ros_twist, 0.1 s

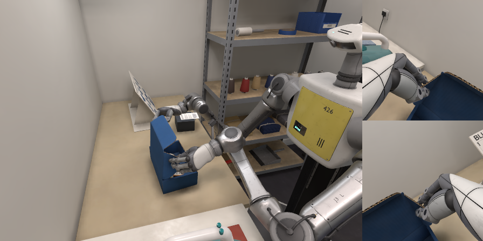R 688 -311 177, 58 64 -50, 77 -63 8, 0, tips 17 41 134, 25 59 136, 6 56 135, -11 54 130. L 662 -54 178, 71 -50 -50, -61 -78 -8, 0, tips 17 -41 134, 25 -59 137, 7 -56 136, -11 -52 130. Base. Camera 774 510 700, -21 -83 -51, -97 24 0

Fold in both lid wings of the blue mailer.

right_twist: {linear: {x: -0.027, y: 0.000, z: -0.014}, angular: {x: 0.00, y: 0.00, z: 0.00}}
right_gripper: {position: 0.001}
right_thumb: {thumb_x: 0.000, thumb_y: 0.000, thumb_z: 0.000}
right_index: {index_x: 0.000, index_y: 0.000, index_z: 0.000}
right_middle: {middle_x: -0.012, middle_y: 0.012, middle_z: 0.002}
right_ring: {ring_x: 0.000, ring_y: 0.012, ring_z: 0.001}
left_twist: {linear: {x: -0.027, y: -0.016, z: 0.000}, angular: {x: 0.02, y: -0.13, z: -0.09}}
left_gripper: {position: 0.001}
left_thumb: {thumb_x: 0.000, thumb_y: 0.000, thumb_z: 0.000}
left_index: {index_x: 0.000, index_y: 0.000, index_z: 0.000}
left_middle: {middle_x: 0.000, middle_y: 0.000, middle_z: 0.000}
left_ring: {ring_x: 0.000, ring_y: -0.009, ring_z: 0.000}
cmd_vel: {linear: {x: 0.000, y: 0.000}, angular: {z: 0.00}}
